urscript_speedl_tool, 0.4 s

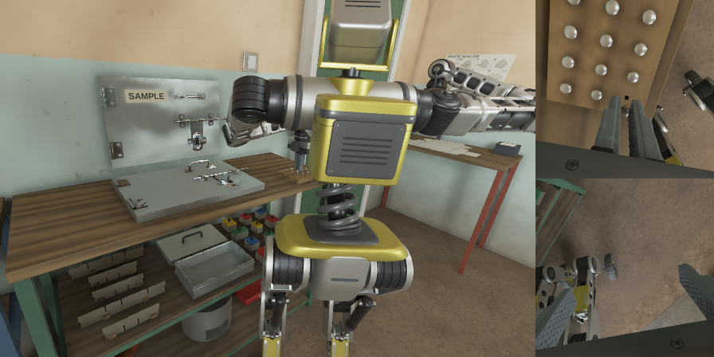R 546 160 904, 0 100 0, 100 0 2, 110. L 152 354 1053, 0 100 1, 64 0 -77, 10. Base. Camera 415, 2 36 93, 100 -6 0

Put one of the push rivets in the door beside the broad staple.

speedl(in_tool([0.000, 0.000, 0.000, 0.00, 0.00, 0.00]), a=5) # right
rq_move(0) # right
speedl(in_tool([-0.218, -0.065, -0.063, 0.00, 0.00, 0.00]), a=5) # left
rq_move(255) # left
set_base([0.000, 0.000, 0.000])
